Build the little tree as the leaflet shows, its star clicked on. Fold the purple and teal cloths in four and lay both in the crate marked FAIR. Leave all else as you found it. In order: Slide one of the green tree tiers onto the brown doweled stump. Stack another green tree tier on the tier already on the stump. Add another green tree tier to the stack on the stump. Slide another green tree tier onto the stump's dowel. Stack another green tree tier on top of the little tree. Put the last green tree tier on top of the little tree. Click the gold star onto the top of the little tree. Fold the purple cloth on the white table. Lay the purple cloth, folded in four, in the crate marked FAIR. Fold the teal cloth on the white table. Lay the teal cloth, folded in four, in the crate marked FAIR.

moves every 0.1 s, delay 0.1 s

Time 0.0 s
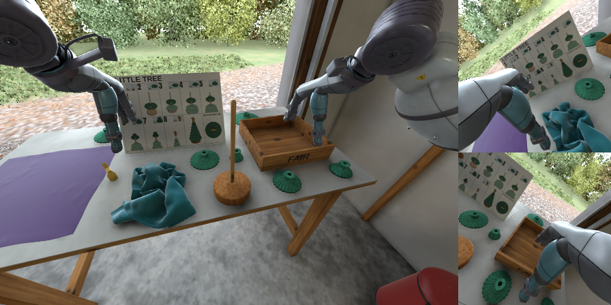C539 R556562353501600499475501597119t521486652i530630654m506630655e654564288 L434554338501600499525499403119t522514652i530370654m506370654e350539251 E485539

hold
R500498500 L500498500e502502502
R500492500e502490498 L500492500e504507505
R500485499e502481497 L500485499e506506506
R500479499e502475497 L500479499e508501506
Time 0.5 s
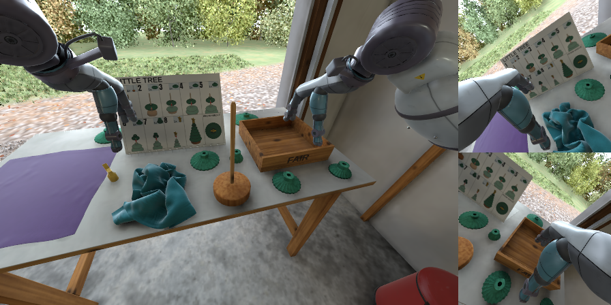C539 R556561354501600499475501597119t521486652i530630654m506630655e654563288 L434554338501600499525499403119t522514652i530370654m506370654e351544253 E485539

R500473499501500500500e501473498 L500473499e508495506
R500470500e499474500 L501471500e509493507
R500472500e499475500 L501473500e508491506
R500476501e500476499 L500476501501500501500e507488503
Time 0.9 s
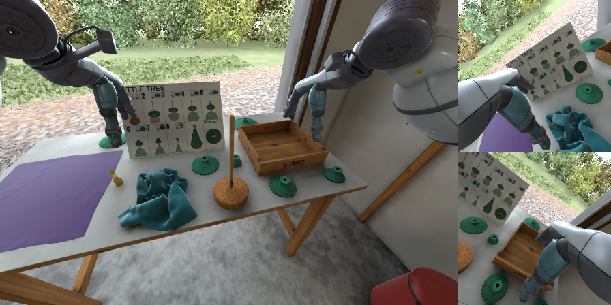C539 R555560356501600500475500597119t521486652i530630654m506630655e653563291 L433552341501600500525499403119t522514652i530370654m506370654e353552258 E485539

R500478500e500477498 L500478500e505487502
R500478500e500478499 L500478500e506488503
R500479500e500479499 L500479500e505488502
R500480500e500479499 L500479500e505487502
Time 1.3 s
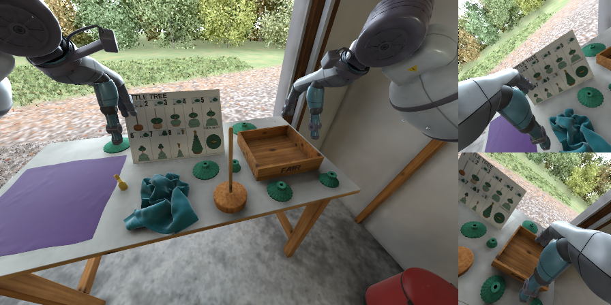C539 R555559358501600500475500597119t521486652i530630654m506630655e653561292 L433552343501600501525500403119t522514652i530370654m506370654e355554261 E485539

R500481500e500480498 L500481500e505488502
R500479500e500480499 L500480500e506488503
R500480500e499480499 L500480500e506488502
R500480500e500478498 L500480500e506488502
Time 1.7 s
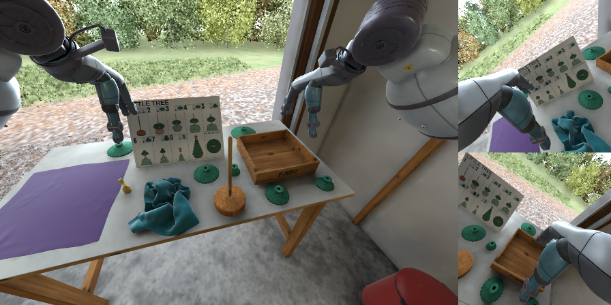C539 R554560360501600500475500597119t521486652i530630654m506630655e652562294 L432552345501600501525500403119t522514652i530370654m506370654e356559264 E485539

R500480501e500478498 L500480501e507489502
R500482501e501477497 L500483501499500500500e507491502
R500488500e502480495 L500488501e507494501
R500495500499500500500e502487496 Le507503502
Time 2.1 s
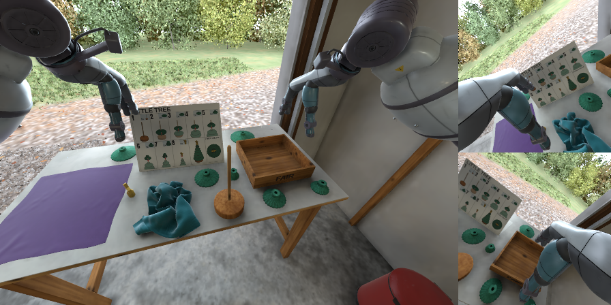C539 R554562363501600500475500597119t521486652i530630654m506630655e652562295 L432554347501600500525499403119t522514652i530370654m506370654e359564267 E485539

L500500500
hold
hold
hold
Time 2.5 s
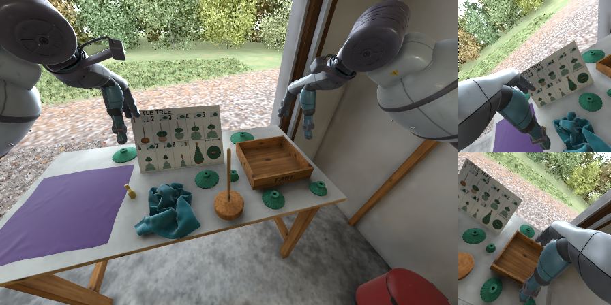C539 R553563363501600499475501597119t521486652i530630654m506630655e652561295 L431555347501600500525499403119t522514652i530370654m506370654e360565267 E485539

hold
E504503
R500500500 E521518
E544538
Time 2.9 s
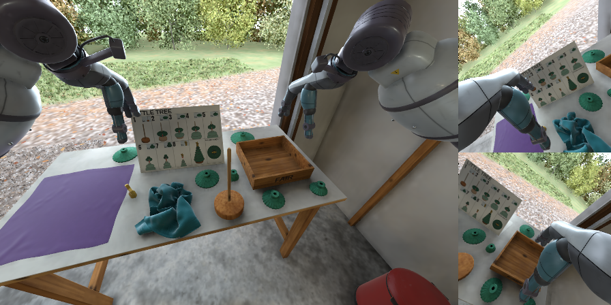C540 R556562362501600499477501597119t521486652i530630654m506630655e653561292 L433555349501600500523500403119t522514652i530370654m506370654e360565270 E486540

E560551
E555547
hold
hold
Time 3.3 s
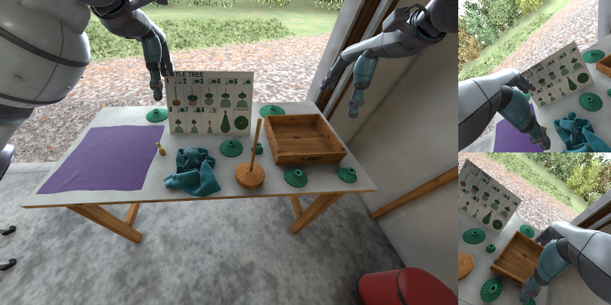C551 R583558349500600499498501600119t521486652i530630654m506630655e664557260 L461551362501600500502500400119t522514652i530370654m506370654e373561301 E499551

hold
hold
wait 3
Rm500499500
Ri497500500m500482500
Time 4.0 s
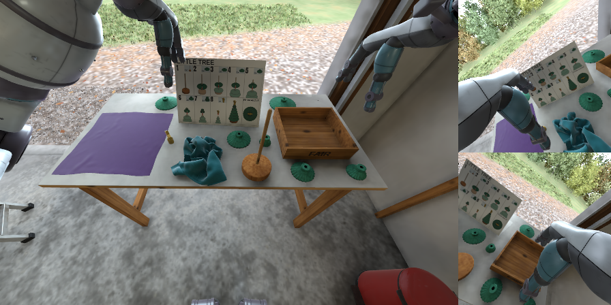C552 R586558348500600499500501600119t521486652i530630654m506629655e664557257 L464550363501600500500500400119t522514652i530370654m506370654e374561304 E500552

Ri494500500m500450485
Ri493500499m502434457
Rm503450443
Rm503478458
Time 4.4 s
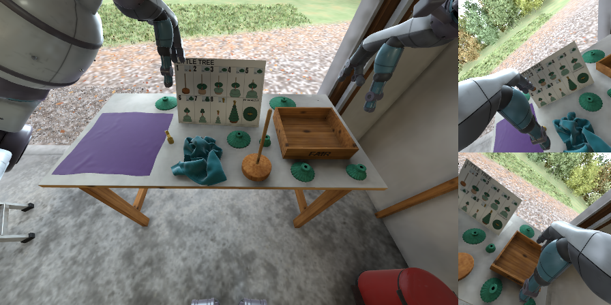C552 R586558348500600499500501600088t521486652i523629653m508560612e664557257 L464550363501600500500500400119t522514652i530370654m506370654e374561304 E500552

Ri499500500
Rm500499495
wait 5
R498500501500500501500
R496501502500500503500
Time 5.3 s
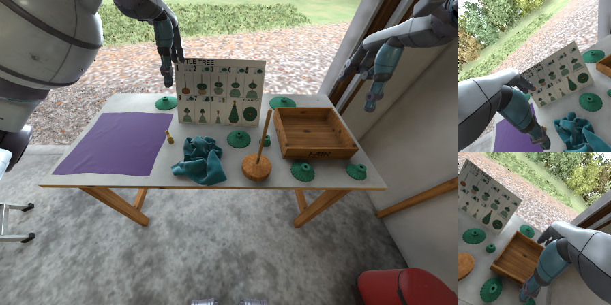C552 R586558348500600499500501600086t521486652i522629653m508555593e664557257 L464550363501600500500500400119t522514652i530370654m506370654e374561304 E500552

R493503504499500505500
R490504506498500507500e499501502
R485504507497500510500e499500503
R482504509496501513500e499500503
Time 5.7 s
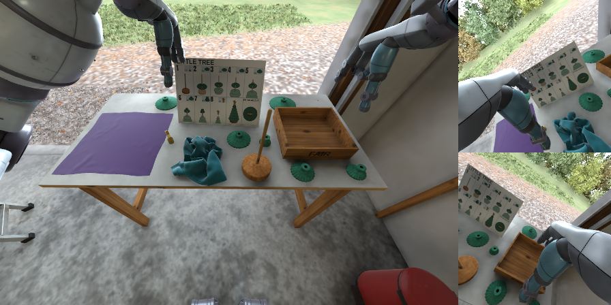C552 R582559350493600497500503600086t521486652i522629653m508555593e664558259 L464550363501600500500500400119t522514652i530370654m506370654e374561304 E500552

R479505510496501515500e498503504
R477505512495502518500e497503505
R474504513494503520500e497503506
R472502515493504523500e497504505
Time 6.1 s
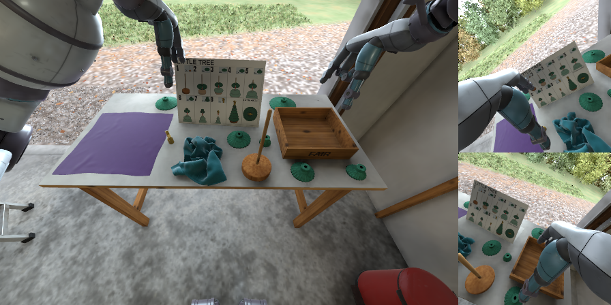C552 R571561354468594490501511599086t521486652i522629653m508555593e662559261 L464550363501600500500500400119t522514652i530370654m506370654e374561304 E500552

R470499516492505525500e497503505
R469497518490506528500e496503507
R470494521488508530500e495504509
R471492525486509532500e494505510
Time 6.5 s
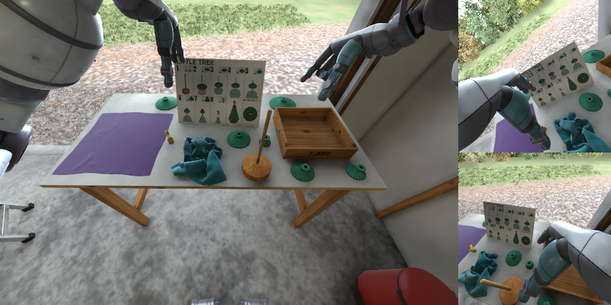C552 R558560360440578483503523597086t521486652i522629653m508555593e660560265 L464550363500600500500500400119t522514652i530370654m506370654e374561304 E500552

R474488529485511533500e494504509
R477485534483513535500e494504510
R483483539481515537500e494506509
R489484545478517538500e493506511
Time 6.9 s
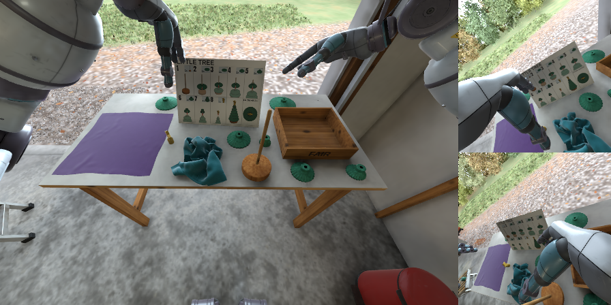C552 R546552374407532483501549587086t521486652i522629653m508555593e657562270 L464550363500600500500500400119t522514652i530370654m506370654e374561304 E500552

R497484552477519539500e493505510
R506487559475521540500e492505511
R516490564473522541500e491505512
R526495569472523543500e491504513
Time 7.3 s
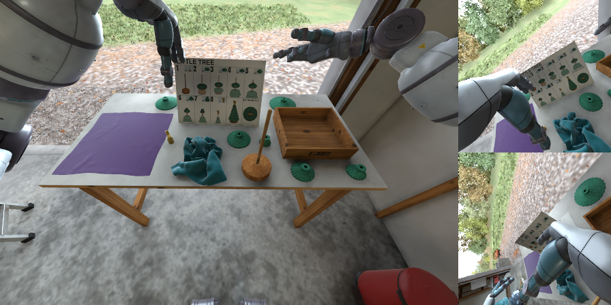C552 R547545398403477509489574567086t521486652i522629653m508555593e654565275 L464551363500600500500500400119t522514652i530370654m506370654e374561304 E500552

R535500571471524543500e490504514
R541505571470525544500e489503516
R543506567471524544500e488503516
R541508560472522543500e488500517
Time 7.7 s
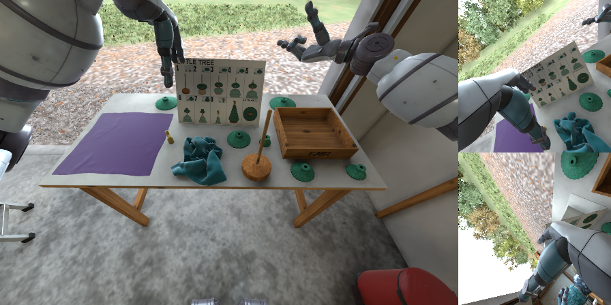C552 R564544428439440553459580543086t521486652i522629653m508555593e649566281 L464551363500600500500500400119t522514652i530370654m506370654e374561304 E500552

R537506553474519543500e487498518
R531505546475516543500e486496519
R523504541476514543500
R516501535477512543500
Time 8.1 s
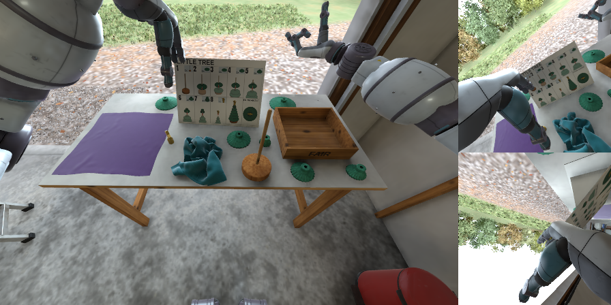C552 R579546448491443582425558532086t521486652i522629653m508555593e643566289 L464551363500600500500500400119t522514652i530370654m506370654e374561304 E500552

R508503531477510543500
R505506527477509542500
R505511524477509541500e484492520
R506517521477509539500e485494517
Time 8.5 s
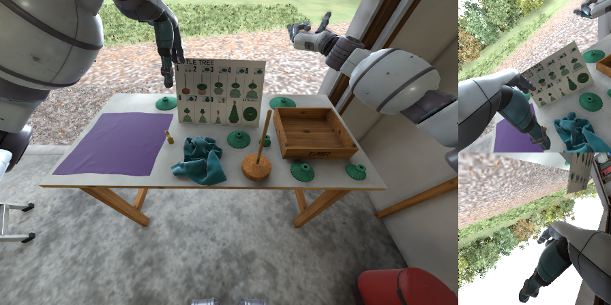C552 R583549459524472593408523531086t521486652i522629653m508555593e636563297 L464551363500600500500500400119t522514652i530370654m506370654e374561304 E500552

R509523519477510538500
R511527515477510537500
R513533511476511535500
R515534508477512534500
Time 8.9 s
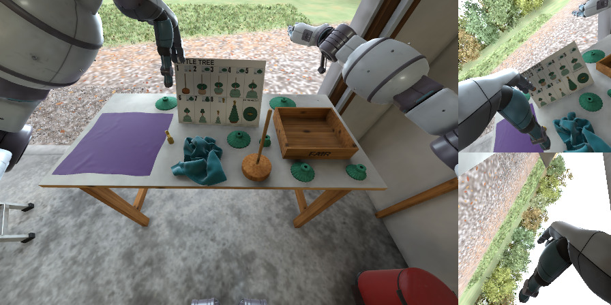C552 R588561466540520589411486543086t521486652i522629653m508555593e631561302 L464550363500600500500500400119t522514652i530370654m506370654e374561304 E500552

R516535505477512532500
R515536501478512531500e494492507
R514532498478512530500e495489506
R511531495479512530500e495492506
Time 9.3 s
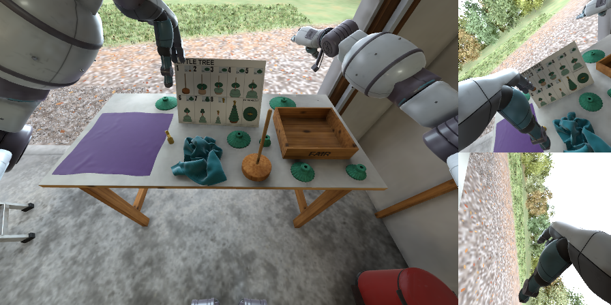C552 R594577466536562569432467565086t521486652i522629653m508555593e628558306 L464550363500600500500500400119t522514652i530370654m506370654e374561304 E500552

R507526494480512528500e494493506
R504523492481511527500e494495507
R501519492482510526500e494494506
R499515491483510525500e495494505
